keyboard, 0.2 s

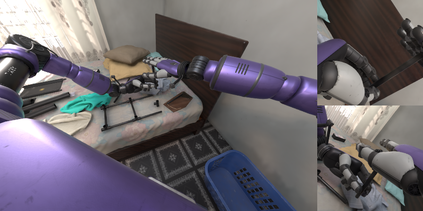R 5 441 650, -24 91 33, -53 -41 74, 91, tips 120 153 151, 60 260 156, 11 280 163, -40 259 163, -86 217 143. L -36 488 701, 91 -8 -41, -41 -3 -91, 10, tips 26 -65 218, 42 -100 220, 11 -101 219, -17 -76 98, -38 -74 89. Camera 671, 0 72 69, 100 1 0

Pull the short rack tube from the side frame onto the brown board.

R> d25 r18 s18 x4 index 0 -3 5 middle -1 -4 5 L> x10
